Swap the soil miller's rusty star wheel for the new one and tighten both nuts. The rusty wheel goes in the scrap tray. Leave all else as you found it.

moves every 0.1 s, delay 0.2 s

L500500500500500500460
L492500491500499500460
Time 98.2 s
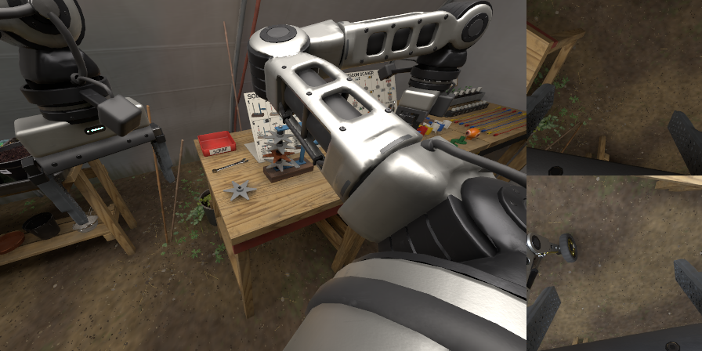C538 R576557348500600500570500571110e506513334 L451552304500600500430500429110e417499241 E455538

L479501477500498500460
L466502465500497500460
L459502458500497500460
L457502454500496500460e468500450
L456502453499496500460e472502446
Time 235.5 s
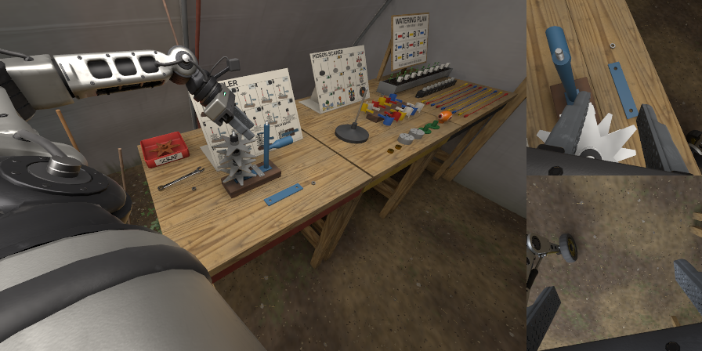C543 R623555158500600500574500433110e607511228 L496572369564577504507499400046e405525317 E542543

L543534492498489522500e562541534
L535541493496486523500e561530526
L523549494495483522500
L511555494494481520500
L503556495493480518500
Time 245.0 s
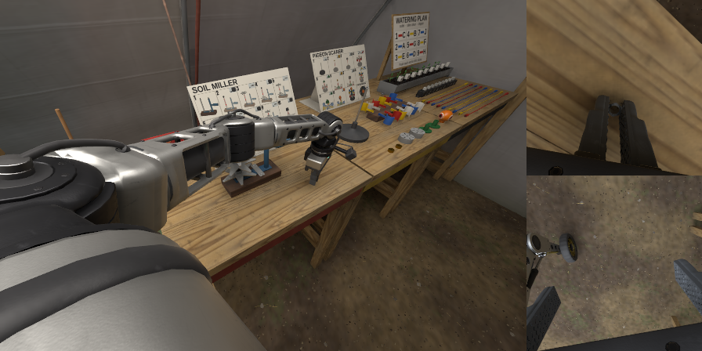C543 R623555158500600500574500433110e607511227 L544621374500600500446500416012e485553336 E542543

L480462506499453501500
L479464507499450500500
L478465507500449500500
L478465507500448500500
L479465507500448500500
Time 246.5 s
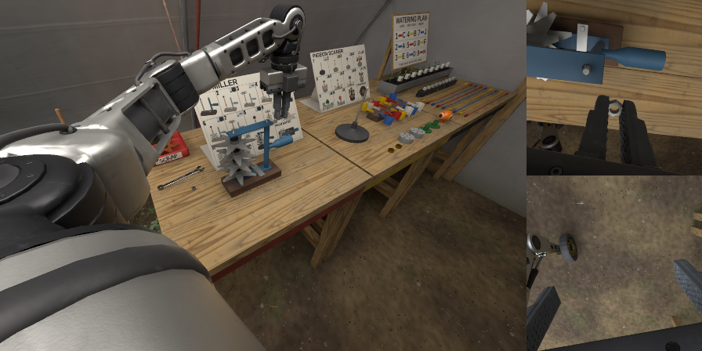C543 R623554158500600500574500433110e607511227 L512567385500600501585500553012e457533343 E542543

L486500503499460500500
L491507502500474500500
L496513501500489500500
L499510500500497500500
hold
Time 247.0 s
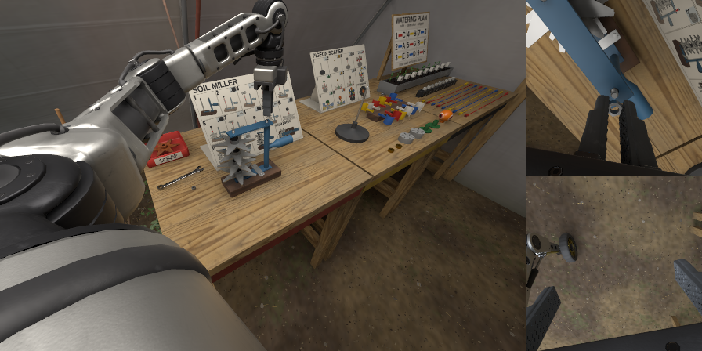C543 R623554158500600500574500433110e607511227 L503567387500600500522500598012e451534342 E542543

hold
L500502500
L499505500
L499506500
L500505500500504500500
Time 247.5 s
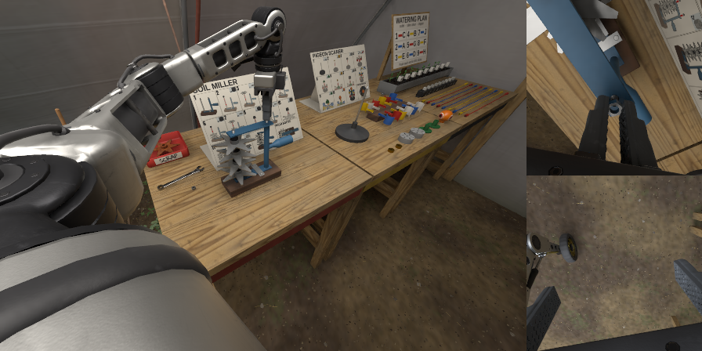C543 R623554158500600500574500433110e607511227 L503569387500600500521500598012e450534342 E543543

L500503500500524500500
L500501500500545500500
L500501500500555500500
L500501500500557500500
L500501500500556500500
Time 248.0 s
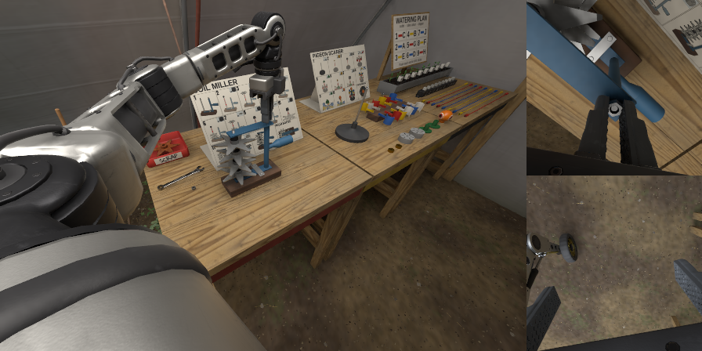C543 R623554158500600500574500433110e607511227 L503571387500600500563500578012e450535342 E543543

L500501500500556500500
L500501500500557500500
L500501500500557500500
L500501500500557500500
L500501500500557500500
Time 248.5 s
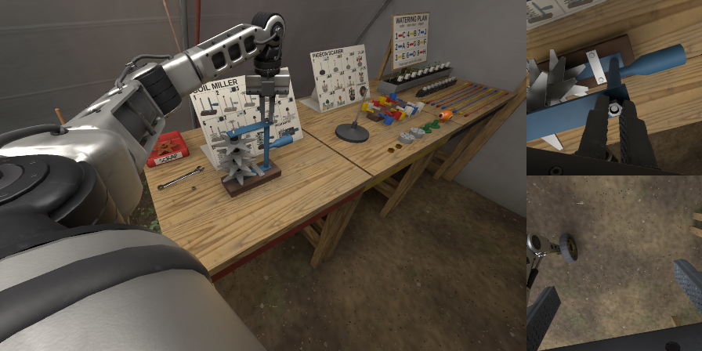C543 R623554158500600500574500433110e607511227 L503571386500600500600500491012e449534342 E542543

L500501500500557500500
L500501500500556500500
L501501500500556500500
L501501500500557500500
L501501500500557500500
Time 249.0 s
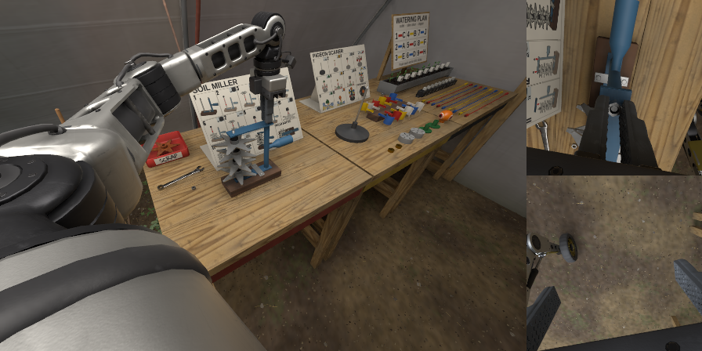C543 R623554158500600500574500433110e607511227 L503571387500600500538500408012e449533342 E542543

L501501500500557500500
L500501500500557500500
L500501500500557500500
L500501500500557500500
L501501499500557500500
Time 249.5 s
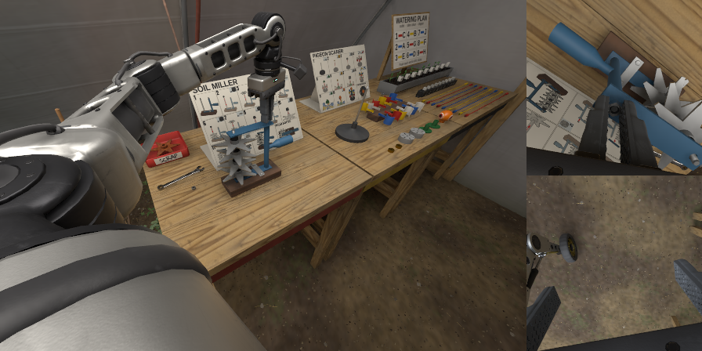C543 R623554158500600500574500433110e607511227 L503571387500600500436500424012e449533342 E543543

L500501499500556501500
L500501499500556501500
L500501499499557501500
L500501499499553501500
L500501499500533500500
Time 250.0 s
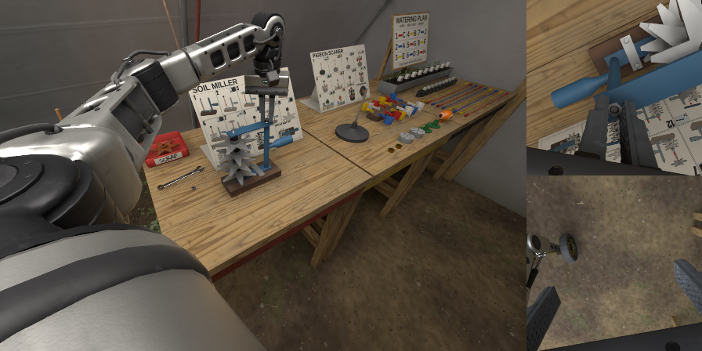C543 R623554158500600500574500433110e607511227 L503571387500600501402500521012e448532342 E542543

hold
hold
hold
L500501500499500501510
hold
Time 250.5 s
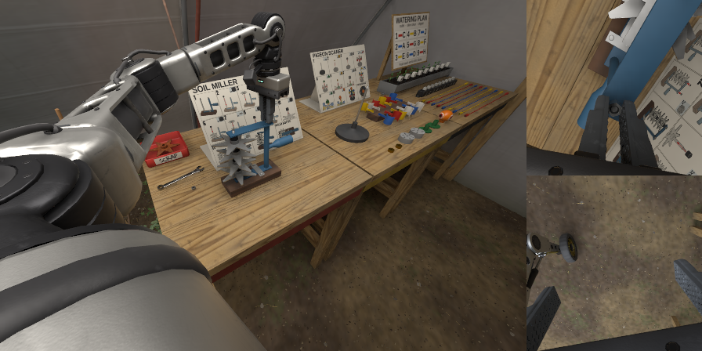C543 R623554158500600500574500433110e607511227 L503571387500600501425500567012e448532342 E543543

hold
hold
L500499500500487499500e498497500
L500499500500464499500
L500499500500448500500
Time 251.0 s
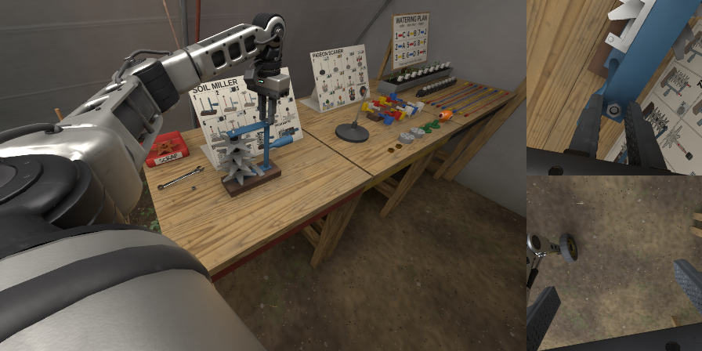C543 R623554158500600500574500433110e607511227 L503571387500600500424500565022e449532342 E543543

L500500500500444500500
L500500500500443500500
L500500500500443500500
L500500500500443500500
L500500500500443500500
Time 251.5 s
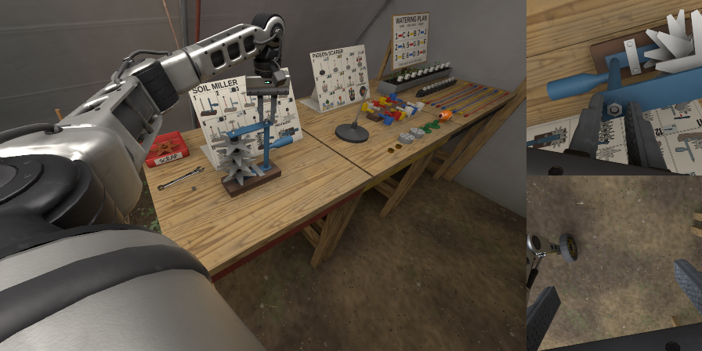C543 R623555158500600500574500433110e607511227 L503571387500600500402500482022e449532342 E542543

L500500500500444500500
L500500500500444500500
L500500500500443500500
L500500500500443500500
L500500500500443500500
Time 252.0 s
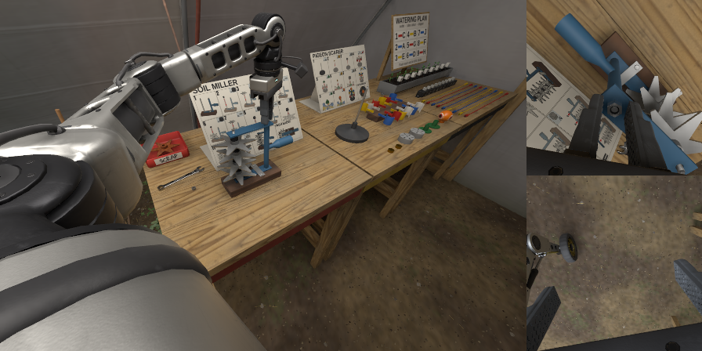C543 R623555158500600500574500433110e607511227 L503571387500600500481500402022e449533342 E542543

L500500500500443500500
L500500500500444500500e499498500
L500500500500444500500
L500499500501443500500
L500500499500443500500
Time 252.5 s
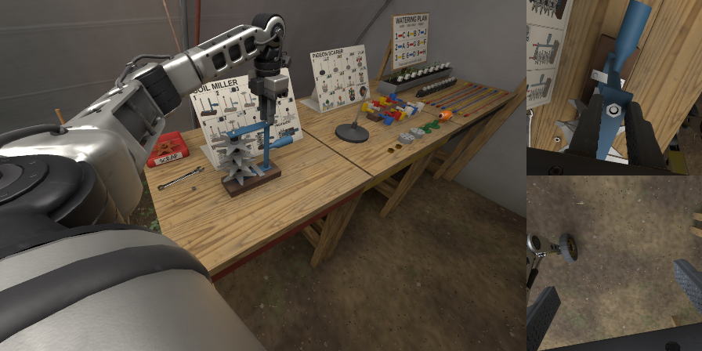C543 R623555158500600500574500433110e607511227 L503571387500600500571500429022e449534342 E543543

L500500500500443500500
L500500501500443500500
L500500500500443500500
L500501500500444500500
L500500500500444500500
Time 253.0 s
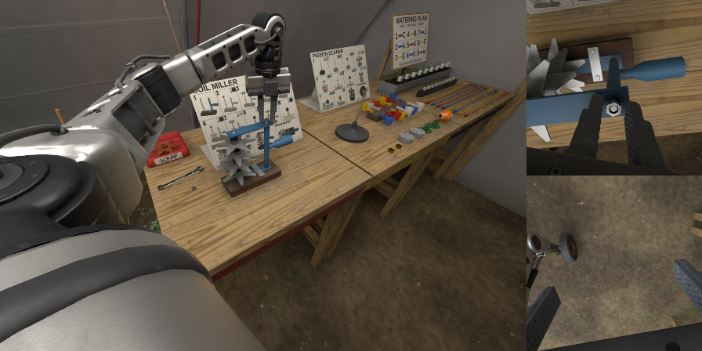C543 R623555158500600500574500433110e607511227 L503571387500600500591500541022e449534342 E542543

L500500500500443500500
L500500500500456500500
L500500500500480500500
L500500500500495500478
hold
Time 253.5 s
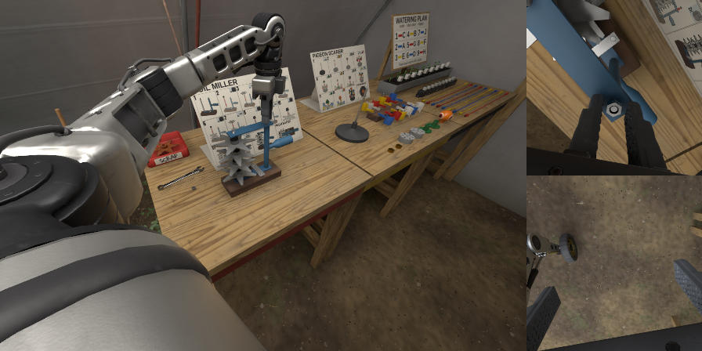C543 R623555158500600500574500433110e607511227 L503571387500600500525500597022e450535342 E542543

L500500500
hold
L500500500500513500500
L500500500500536500500
L500500500500552500500
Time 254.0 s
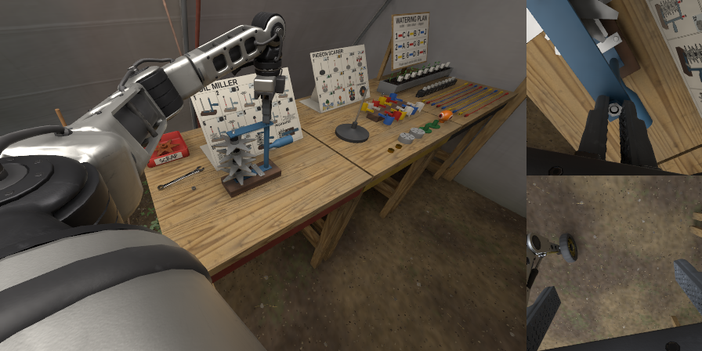C543 R623555158500600500574500433110e607511227 L503571387500600500523500597012e450535342 E542543

L500500500500556500500
L500500500500557500500
L500500500500557500500
L500500500500556500500
L500500500500556500500
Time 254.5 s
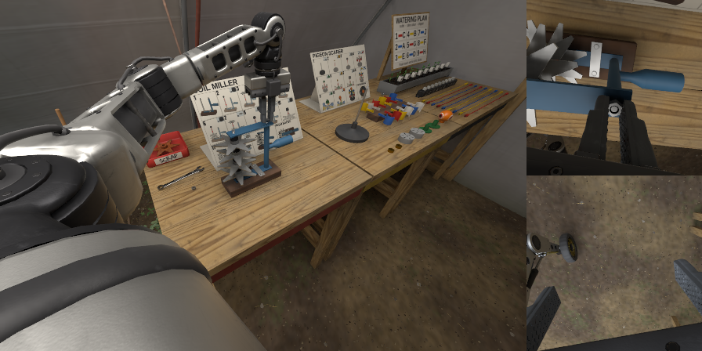C543 R623555158500600500574500433110e607511227 L503571387500600500594500534012e449535342 E542543

L500500500500557500500
L500500500500557500500
L500500500500557500500
L500500500500557500500
L500500500500557500500
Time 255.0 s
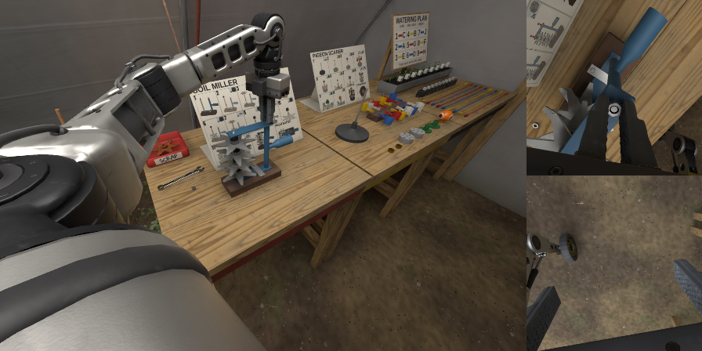C543 R623555158500600500574500433110e607511227 L503571387500600500574500432012e449534342 E542543

L500500500500556500500
L500500500500556500500
L500500500500557500500
L500500500500557500500
L500500500500557500500
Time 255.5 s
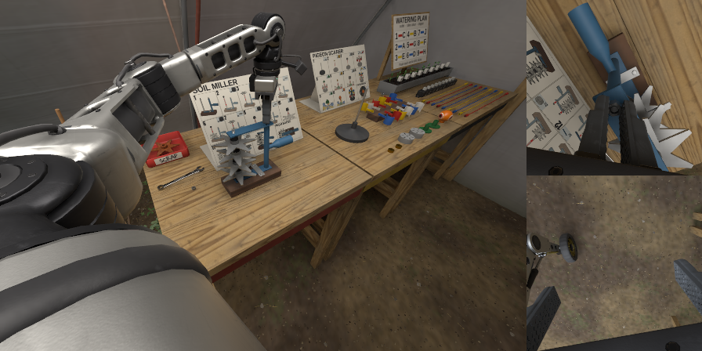C543 R623555158500600500574500433110e607511227 L503571387500600500474500403012e449533342 E542543

L500500500500557500500
L500500500500557500500
L500500500500557500500
L500500500500556500500e498495500
L500500500500556500500
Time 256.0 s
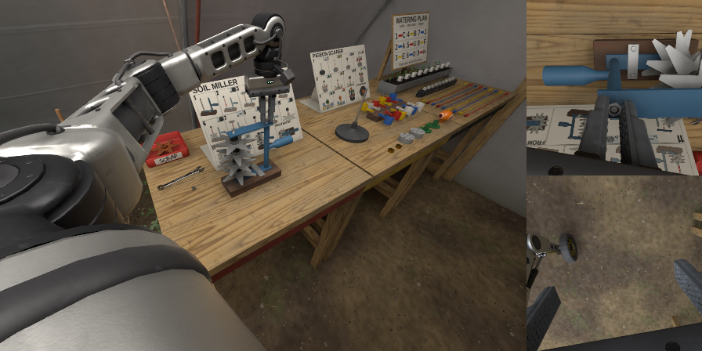C543 R623555158500600500574500433110e607511227 L503571387500600500402500479012e449533342 E542543

L500500500500557500500
L500500500500544500500
L500500500500520500500
L500500500500505500500
hold
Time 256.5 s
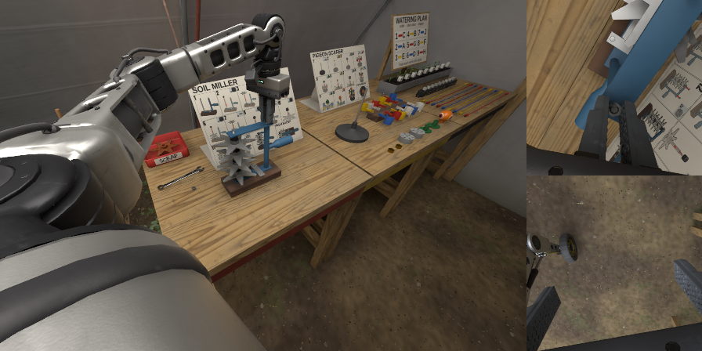C543 R623555158500600500574500433110e607511227 L503571387500600500425500566012e449531342 E543543

hold
L500500500500500500510
hold
hold
hold
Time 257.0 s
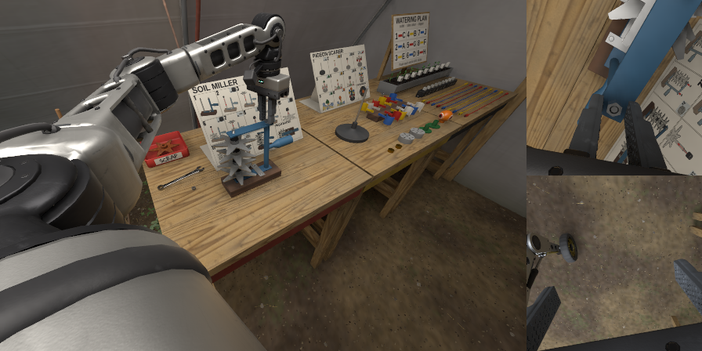C543 R623555158500600500574500433110e607511227 L503571387500600500426500567022e449531342 E542543

L500500500500487500500
L500500500500464500500
L500500500500448500500
L500500500500444500500
L500500499500443500500
L500500499500443500500
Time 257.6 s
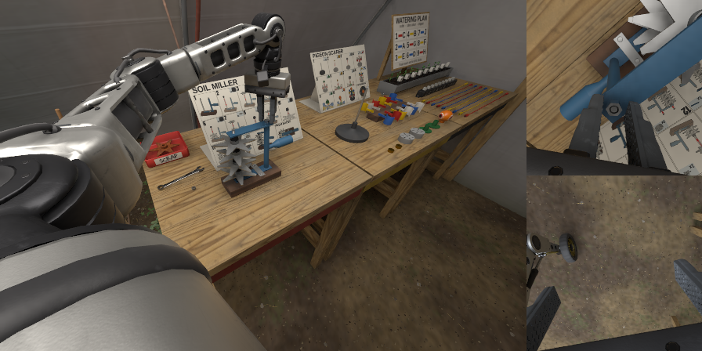C543 R623555158500600500574500433110e607511227 L503571387500600500403500525022e449532342 E542543

L500500500500443500500
L500500501500443500500
L500500500500443500500
L500500500500444500500
L500500500500444500500
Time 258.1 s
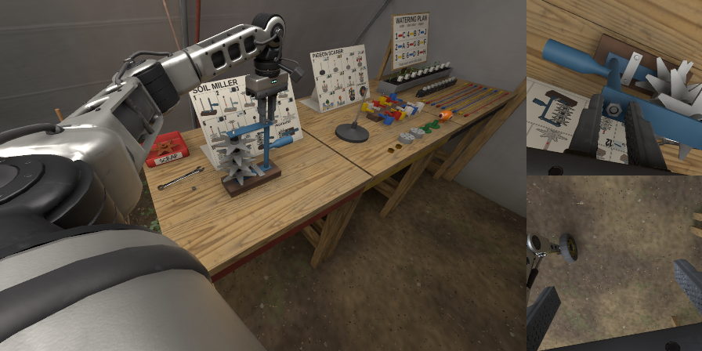C543 R623555158500600500574500433110e607511227 L503571387500600500433500426022e449533342 E543543

L500500500500443500500
L500500500501443500500
L500500500501443500500
L500500500500443500500
L500500500500444500500e500499500
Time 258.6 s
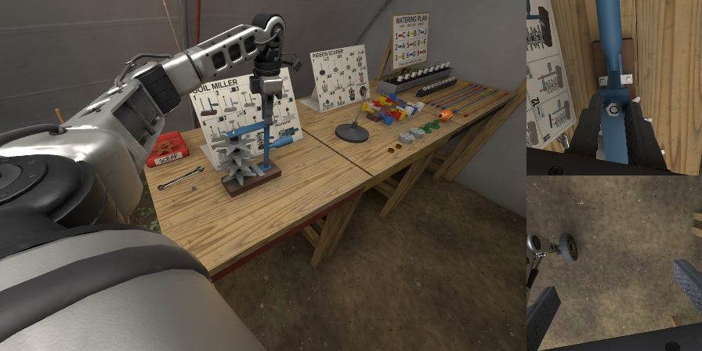C543 R623555158500600500574500433110e607511227 L503571386500600500535500406022e449534342 E542543

L500501500500444500500
L500500500500443500500
L500500500500443500500
L500500500500443500500
L500500500500443500500
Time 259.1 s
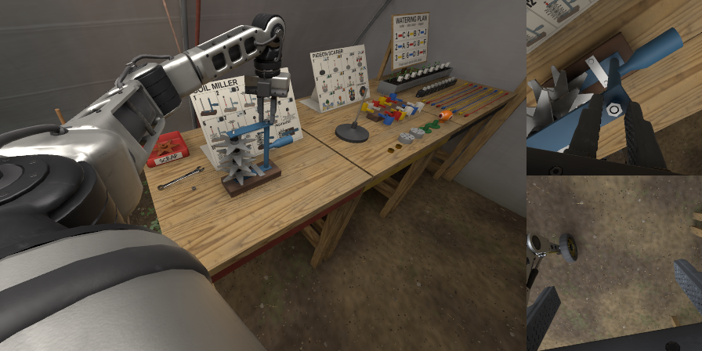C543 R623555158500600500574500433110e607511227 L503571386500600500599500487022e449534342 E542543

L500500500500444500500
L500500500500444500500
L500500500500443500500
L500500500500456500500
L500500500500480500500
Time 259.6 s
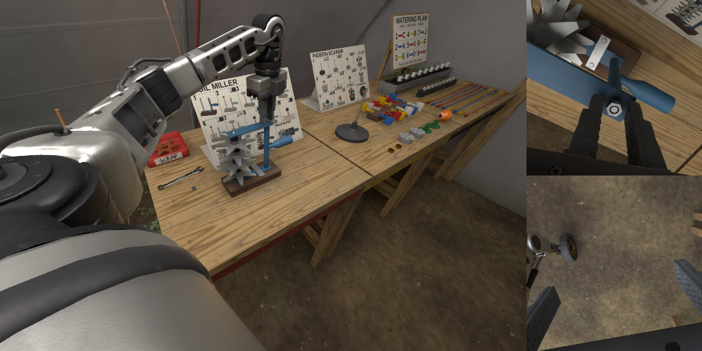C543 R623555158500600500574500433110e607511227 L503571387500600500548500588022e450536342 E542543

L500500500500495500478
hold
hold
hold
L500500500500513500500
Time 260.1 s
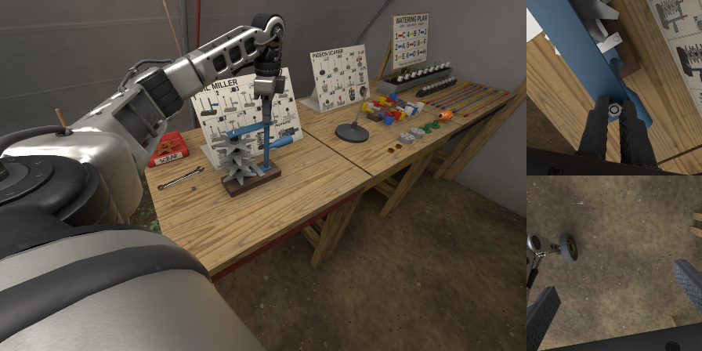C543 R623555158500600500574500433110e607511227 L503571387500600500520500598012e450536342 E542543

L500500500500537500500
L500500500500552500500
L500500500500556500500
L500500500500556500500
L500500500500556500500
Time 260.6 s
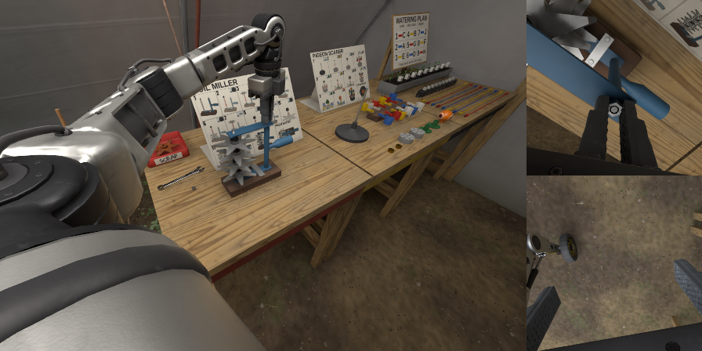C543 R623555158500600500574500433110e607511227 L503571387500600500571500571012e450535342 E542543

L500500500500557500500
L500500500500557500500
L500500500500557500500
L500500500500557500500
L500500500500557500500
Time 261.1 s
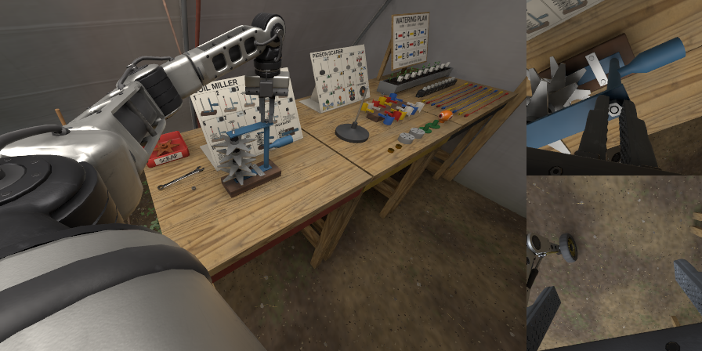C543 R623555158500600500574500433110e607511227 L503571387500600500595500470012e449534342 E542543

L500500500500557500500
L500500500500556500500
L500500500500556500500
L500500500500557500500
L500500500500557500500e498495500
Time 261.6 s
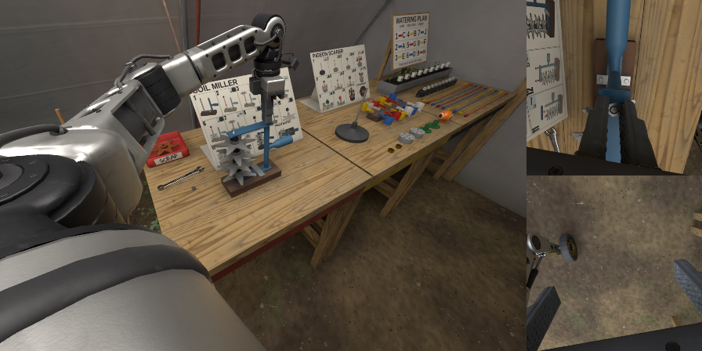C543 R623555158500600500574500433110e607511227 L503571387500600500528500404012e449534342 E542543

L500500500500557500500
L500500500500557500500
L500500500500556500500
L500500500500556501500
L500500500500557501500
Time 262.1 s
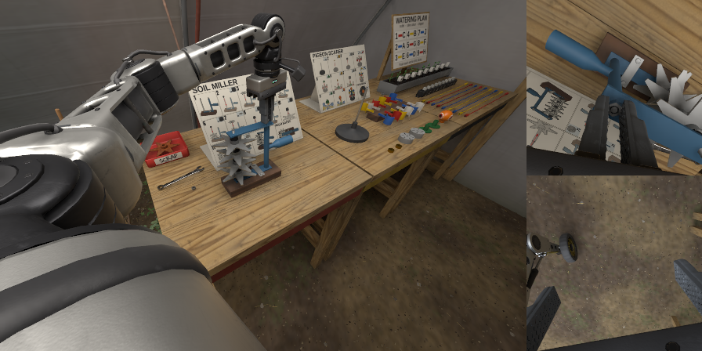C543 R623554158500600500574500433110e607511227 L503571387500600500427500431012e448532342 E542543

L500500500500557500500
L500500500500557500500
L500500500500557500500
L500500500500543500500
L500500500500520501500
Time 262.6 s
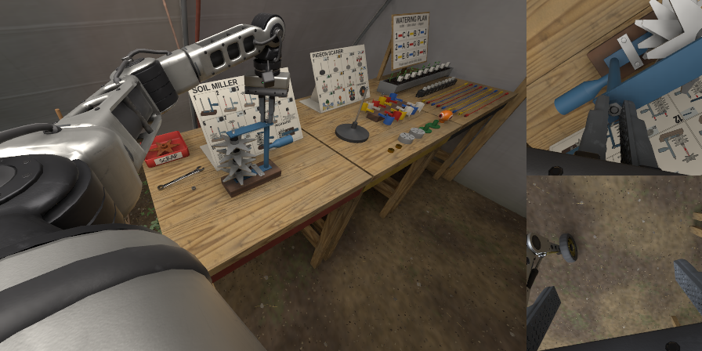C543 R623554158500600500574500433110e607511227 L503571387500600500405500533012e448532342 E542543

hold
hold
L500500500500500500510
hold
hold
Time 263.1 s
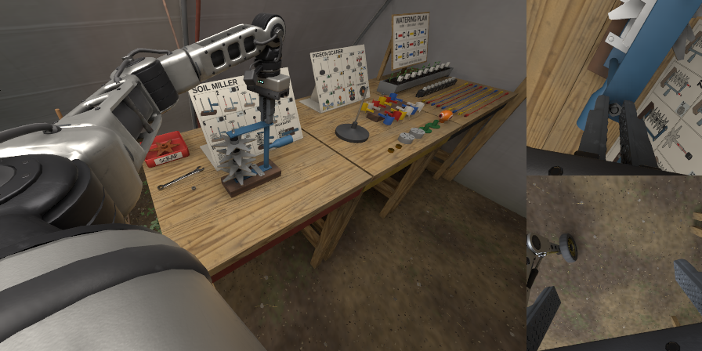C543 R623555158500600500574500433110e607511227 L503571387500600500425500567012e449532342 E542543

hold
L500500500500496500500
L500500500500476500500
L500500500500454500500
L500500500500445500500
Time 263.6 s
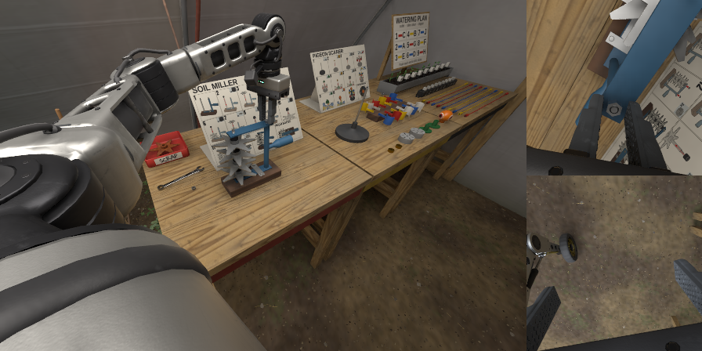C543 R623554158500600500574500433110e607511227 L503571387500600500421500561022e449532342 E542543

L500500500500444500500
L500501500500443500500
L500500500500443500500
L500500500501444499500
L500500500501444500500
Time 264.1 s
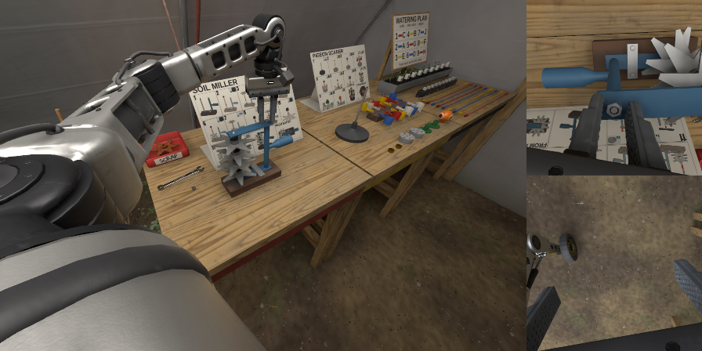C543 R623554158500600500574500433110e607511227 L503572387500600500408499461022e449533342 E542543

L500500500500443500500e500499500
L501500500500443499500
L500500500500443500500
L499500500500443500500
L500500500500443500500
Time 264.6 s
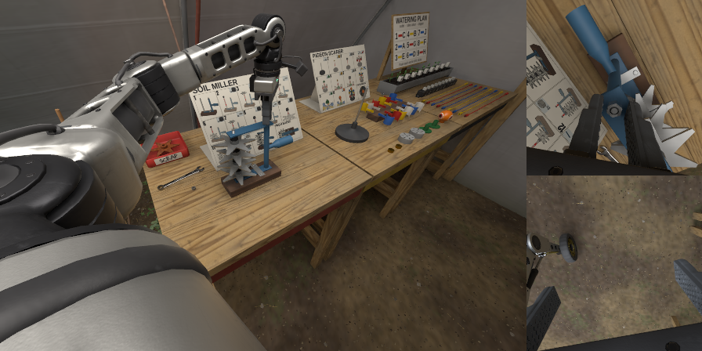C543 R623555158500600500574500433110e607511227 L503572387500600500492500400022e449533342 E542543

L500500500500443500500
L500500500500444500500
L500500500500444500500
L500500500500443500500
L500500500500443500500
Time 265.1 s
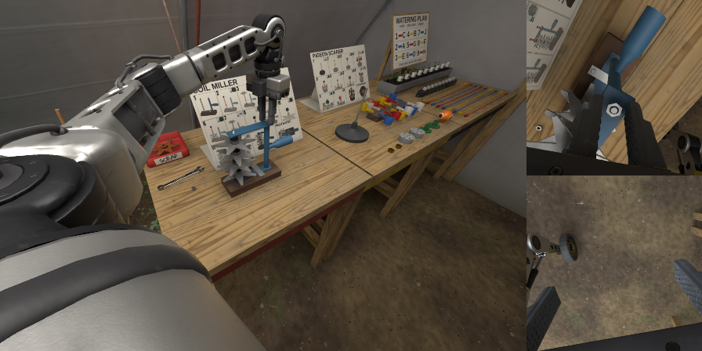C543 R623555158500600500574500433110e607511227 L503572387500600500584500447022e449534342 E542543

L500500500500443500500
L500500500500444500500
L500500500500444500500e499498500
L500500500500443500500
L500500500500443500500
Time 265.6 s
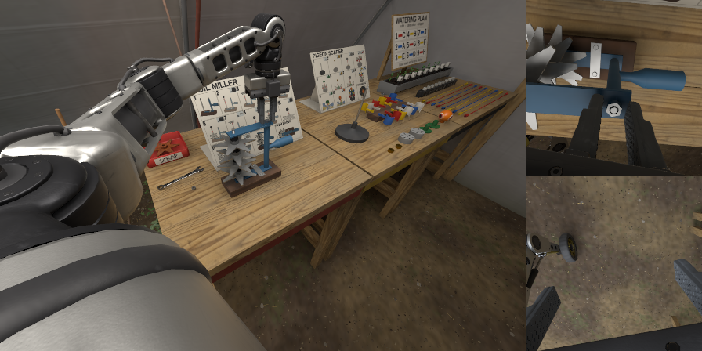C543 R623555158500600500574500433110e607511227 L503572387500600500581500559022e450535342 E543543

L500501500500447500500
L500500500500468500500
L500499499500489500478
L500500500
hold
